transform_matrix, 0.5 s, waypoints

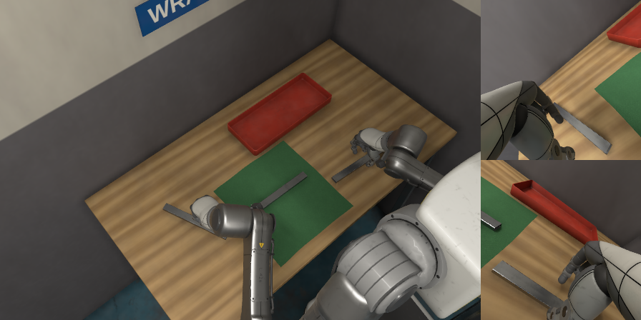R 453 -158 44, 0 0 -100, 100 6 0, 25, tips 14 22 134, 17 79 135, 7 47 80, -11 44 72. L 471 370 118, -1 5 -100, -99 -14 0, 25, tips 14 -22 134, 16 -80 136, 7 -47 80, -11 -44 71. Base. Camera -31 541 1269, 47 -25 -85, -51 -86 -3
right matrix: -0.062 0.998 0.002 0.453 0.998 0.062 0.001 -0.158 0.001 0.002 -1.000 0.044; gripper: 0.025; thumb: 0.014 0.022 0.134; index: 0.017 0.079 0.135; middle: 0.007 0.047 0.080; ring: -0.011 0.044 0.072
left matrix: 0.143 -0.990 -0.007 0.471 -0.988 -0.143 0.051 0.370 -0.051 0.000 -0.999 0.118; gripper: 0.025; thumb: 0.014 -0.022 0.134; index: 0.016 -0.080 0.136; middle: 0.007 -0.047 0.080; ring: -0.011 -0.044 0.071
base: 0.000 0.000 0.000

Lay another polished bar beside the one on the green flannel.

right matrix: -0.062 0.998 0.003 0.453 0.998 0.062 0.000 -0.158 0.000 0.003 -1.000 0.044; index: 0.016 0.080 0.135; middle: 0.007 0.047 0.081; ring: -0.010 0.043 0.071
left matrix: 0.141 -0.990 0.001 0.462 -0.990 -0.141 -0.003 0.461 0.003 -0.001 -1.000 0.133; middle: 0.006 -0.047 0.079; ring: -0.011 -0.044 0.070
